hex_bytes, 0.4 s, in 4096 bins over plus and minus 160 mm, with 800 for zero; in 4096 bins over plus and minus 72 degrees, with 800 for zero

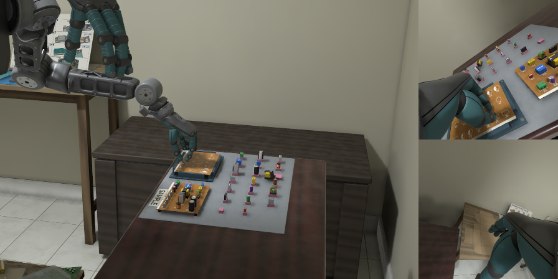R -160 176 814, 0 100 0, 78 0 -62, 96, tips 15 -12 123, 21 106 124, 4 106 125, -13 107 122. L -66 637 1605, 0 100 0, -99 1 12, 0, tips 15 -39 124, 16 -60 125, 7 -44 75, -10 -40 66. Base. Camera 682, 1 34 94, 100 -2 0

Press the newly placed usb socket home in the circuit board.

80080080080080080000080080080080080080080080080080080080080684F8E8800800800FFF80F7AC7E780D8747E78008007D88008007D8800800800
